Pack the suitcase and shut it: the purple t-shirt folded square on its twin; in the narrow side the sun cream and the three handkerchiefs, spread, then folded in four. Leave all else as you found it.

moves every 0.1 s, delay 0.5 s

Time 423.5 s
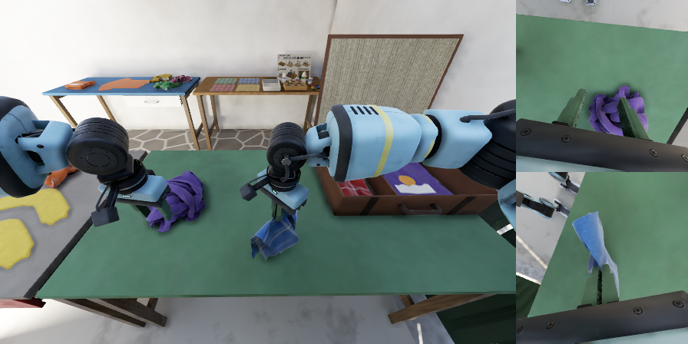C541 R509598313500600501434500575003e582531295 L431592310500600509401499513051e369520264 E500541

R508494495500517500500 L500500498500496500500
R508495495500517499500 L500500498500496500500
R508497496500517499500 L500500499500497499500
R506498497499517500500 L500500499500497499500
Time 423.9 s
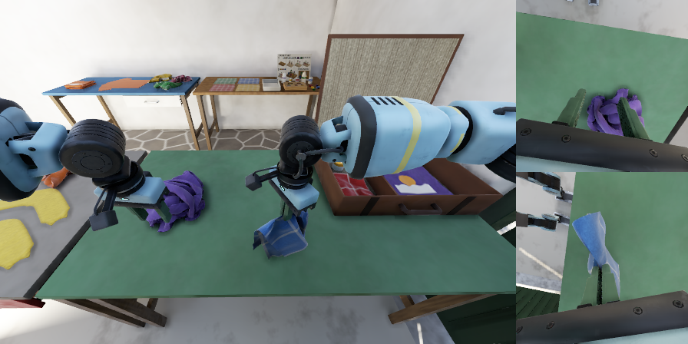C541 R513594310500600500456500590003e587527292 L431592308500600509400499508051e368520263 E500541

R505499497499516500500 L500500499500497500500
R503499498500510500500
hold
hold
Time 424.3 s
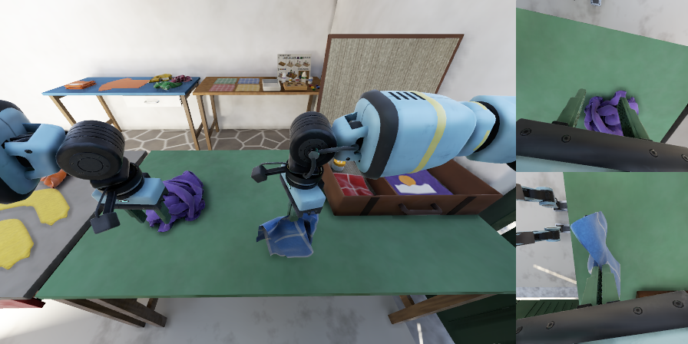C541 R517591308500600500481500598003e590525290 L431592307500600509400500503051e368520263 E500541

hold
hold
hold
hold
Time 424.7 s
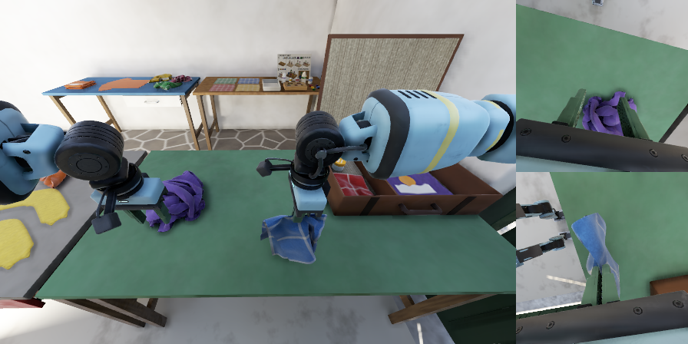C541 R519591307500600500499500600003e593525289 L431592306500600509400500499051e368520262 E500541

hold
hold
hold
hold
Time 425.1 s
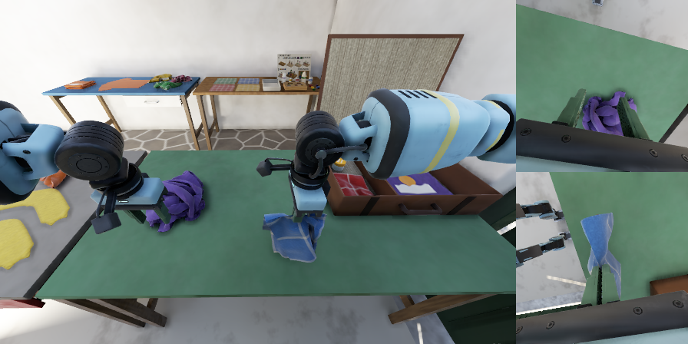C541 R519591307500600500499500600003e593524289 L431592306500600509400500500051e368520262 E500541

hold
hold
hold
hold
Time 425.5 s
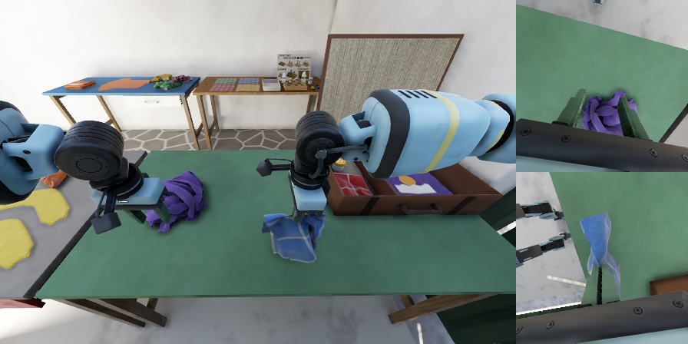C541 R519591307500600500499500600003e593524289 L431592306500600509400500500051e368520262 E500541

hold
hold
hold
hold
